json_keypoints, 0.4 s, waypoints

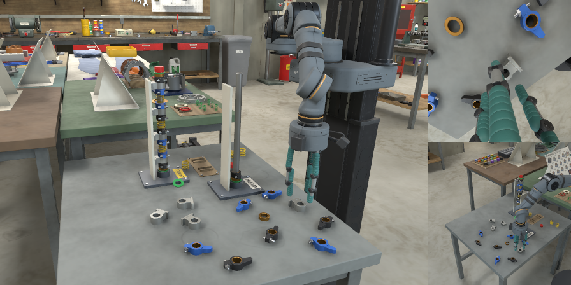R 417 328 64, -1 -1 -100, -13 -99 1, 53. Base. Camera 1078 986 529, -47 -82 -34, -87 49 1
{"arm": {"points": [417.9, 328.8, 183.8, 422.0, 364.1, 63.5, 412.3, 291.4, 64.2]}, "base": [0.0, 0.0, 0.000]}

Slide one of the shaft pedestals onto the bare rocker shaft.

{"arm": {"points": [412.2, 332.9, 140.1, 416.6, 368.7, 19.9, 407.4, 295.9, 20.3]}}
